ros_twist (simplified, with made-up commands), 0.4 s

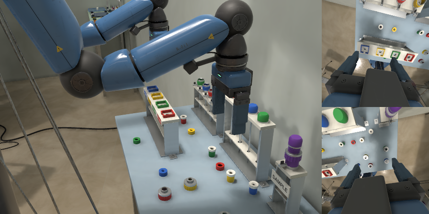R 519 -276 248, 0 0 -100, 0 -100 0, 94. L 480 186 246, 0 0 -100, 0 -100 0, 94. Base. Camera 220 -855 584, 21 88 -43, 97 -26 -4

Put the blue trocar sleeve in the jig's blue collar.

right_twist: {linear: {x: 0.000, y: 0.000, z: 0.000}, angular: {x: 0.00, y: 0.00, z: 0.00}}
right_gripper: {position: 0.094}
left_twist: {linear: {x: 0.000, y: 0.000, z: 0.000}, angular: {x: 0.00, y: 0.00, z: 0.00}}
left_gripper: {position: 0.094}
cmd_vel: {linear: {x: 0.096, y: 0.079}, angular: {z: -0.033}}
